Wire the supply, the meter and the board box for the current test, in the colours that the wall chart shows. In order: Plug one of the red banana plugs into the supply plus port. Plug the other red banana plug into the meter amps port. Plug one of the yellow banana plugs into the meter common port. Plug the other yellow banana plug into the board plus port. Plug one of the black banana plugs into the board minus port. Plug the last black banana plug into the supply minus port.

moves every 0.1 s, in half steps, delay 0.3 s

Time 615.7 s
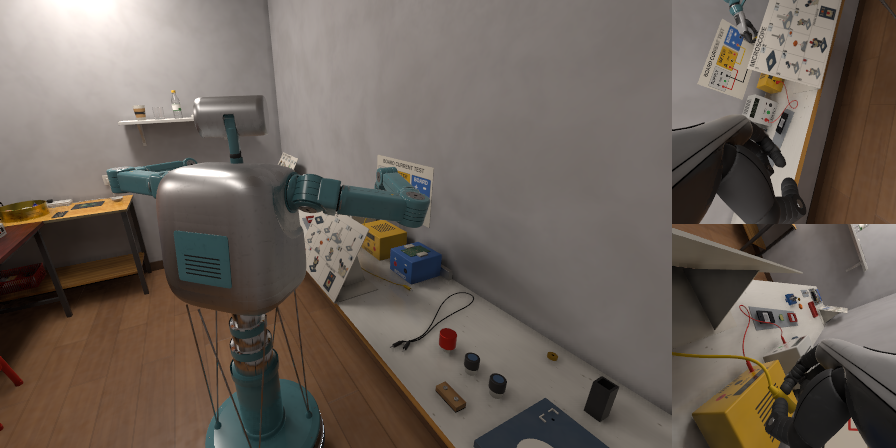C521 R543612574528594520442500581001t518535606i519556608m507545563e555575476 L362608619501594534400500503009t518470606i518436608m506456574e300560547

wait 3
Re502488501
Re505474497
Re505470497
Re504472499
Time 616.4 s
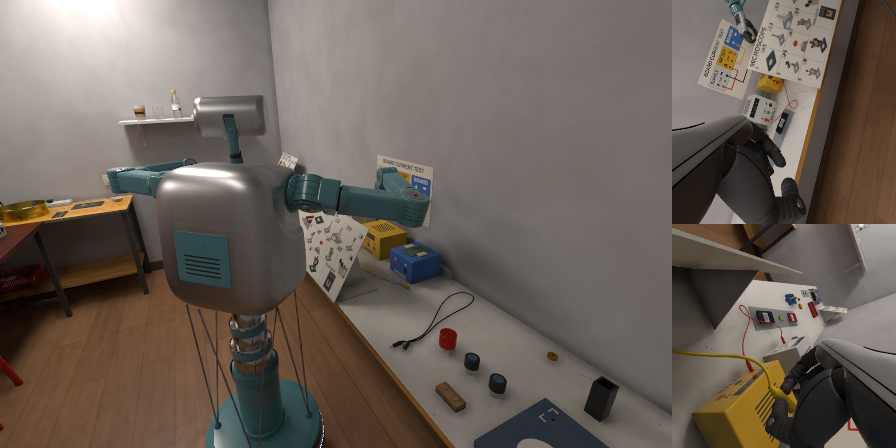C521 R543612574528594520442500581001t518535606i519556608m507545563e555575476 L362608619501594534400500503009t518470606i518436608m506456574e300560547

Re503474497
Re502476501
Re502472501
hold
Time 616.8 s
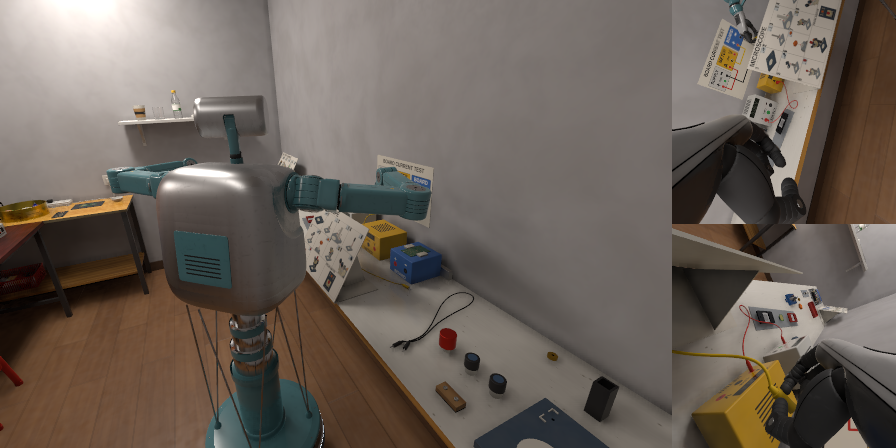C521 R543612574528594520442500581001t518535606i519556608m507545563e556570476 L362608619501594534400500503009t518470606i518436608m506456574e300560547

Re501478498
Re500476502
hold
hold
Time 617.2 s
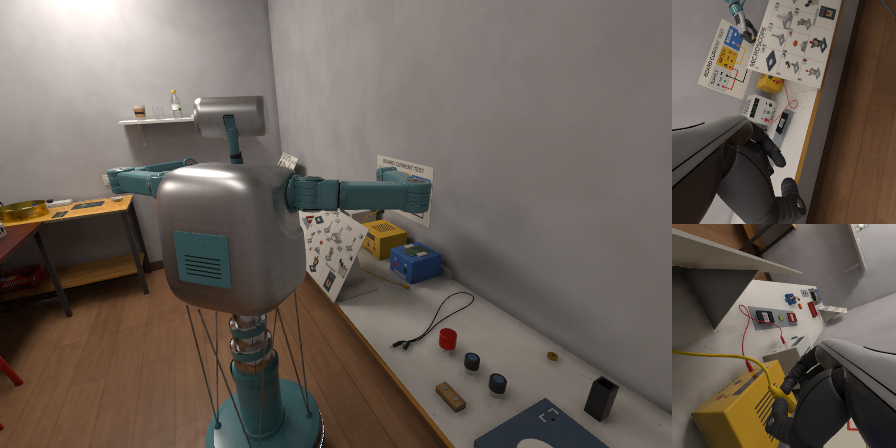C521 R543612574528594520442500581001t518535606i519556608m507545563e557565476 L362608619501594534400500503009t518470606i518436608m506456574e300560547

hold
hold
R493514512500504502500e499498515
R484532526499506504500e499502529
R475552543500510508500e495510550
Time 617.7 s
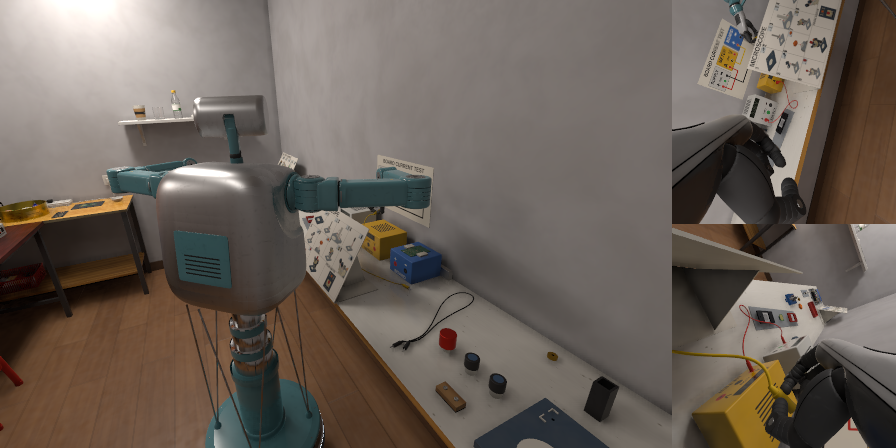C521 R543612574528594520442500581001t518535606i519556608m507545563e557562476 L362608619501594534400500503009t518470606i518436608m506456574e300560547

R467566553500512510500
R464574558500512510500
R462576558501512512500t500505498
R462574558501514512500t501506497i501494496
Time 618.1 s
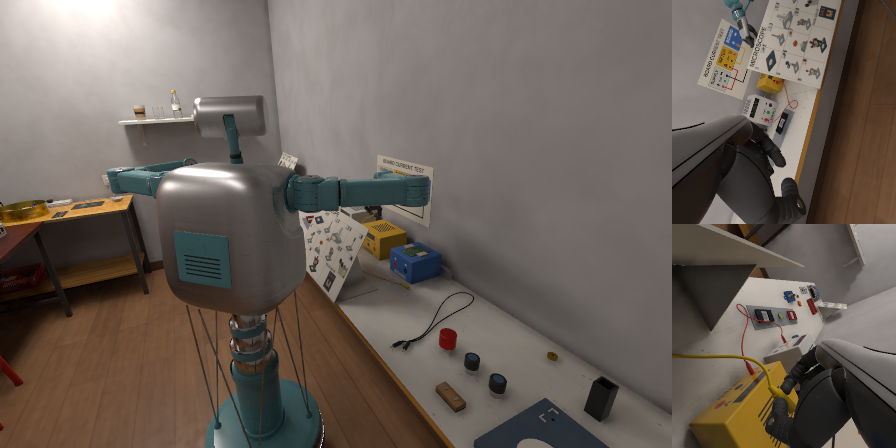C521 R541617578526595519444499583001t518535606i519556608m507545563e557562482 L362608619501594534400500503009t518470606i518436608m506456574e300560547

R465568553502514510500t501507497i501493496
R473554543502510508500t501508496i501492495
R482538529501506506500t501509496m500500499
R490520517i502491495
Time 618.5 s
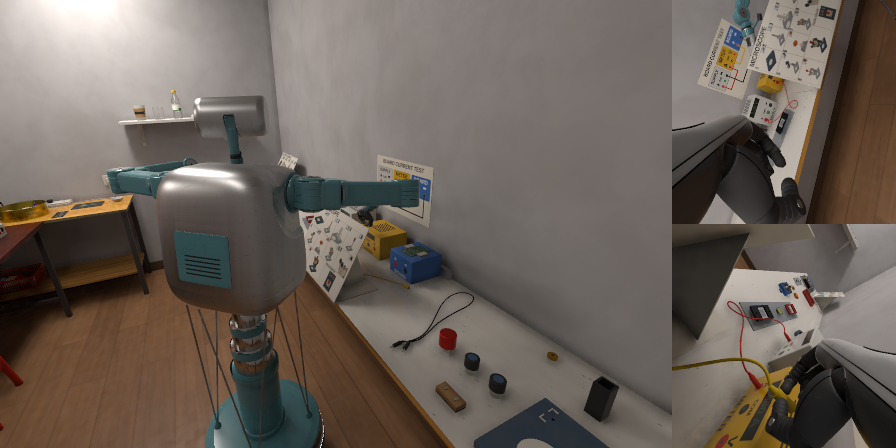C521 R532634591519597516454494588001t518535606i519556608m507545563e553569496 L362608619501594534400500503009t518470606i518436608m506456574e300560547

Rt501507497i502492496
Rt500504498i501495497
Rt500503499
R502500500500502500500m500500501
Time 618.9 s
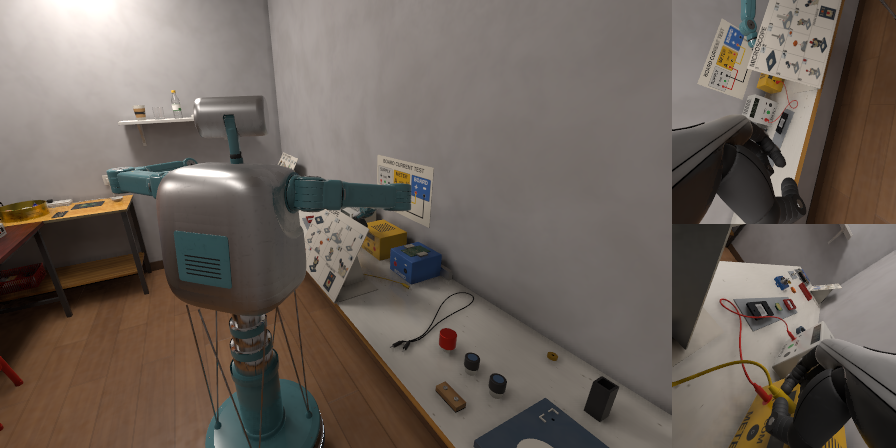C521 R528643598516598516459492591000t518535606i519556608m507545563e549574503 L362608619501594534400500503009t518470606i518436608m506456574e300560547

hold
hold
hold
R498520490
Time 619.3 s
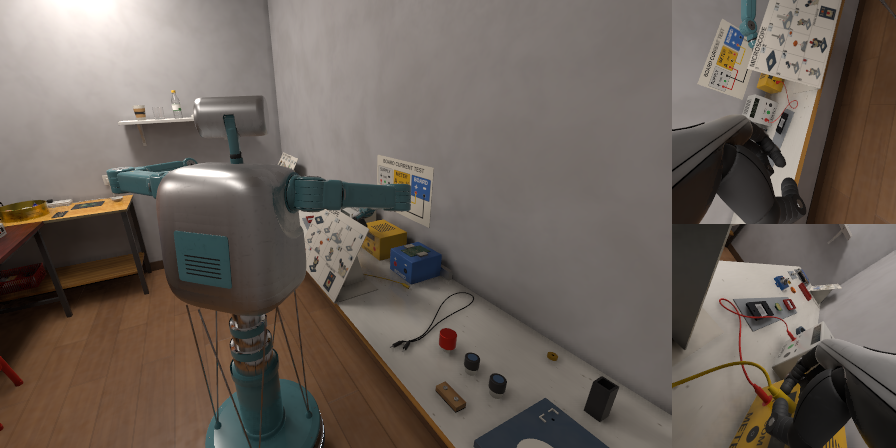C521 R528643598516597516459492591001t518535606i519556608m507545562e549574504 L362608619501594534400500503009t518470606i518436608m506456574e300560547

R496542484
R498566484499502504500
R500576492498504509500
R501568496496504509500e487524515
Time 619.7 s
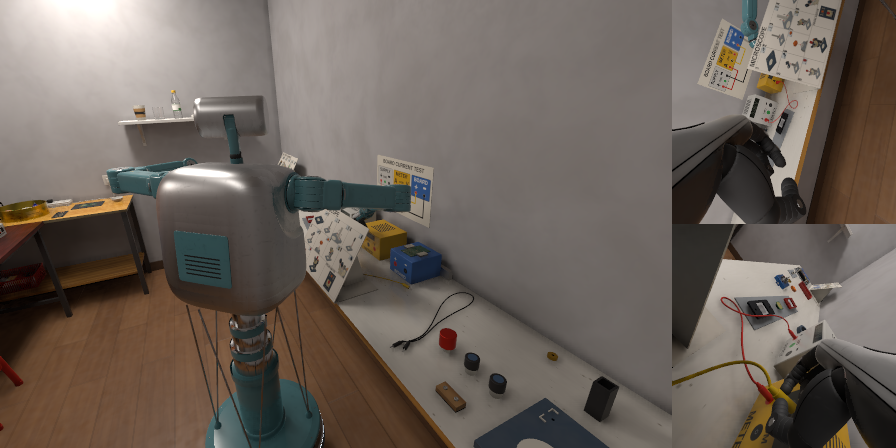C521 R528646597516597516459492591001t518535606i519556608m507545563e549575503 L362608619501594534400500503009t518470606i518436608m506456574e300560547

R502550500497504507500e487514515
R502526501499502504500e492508510
hold
hold
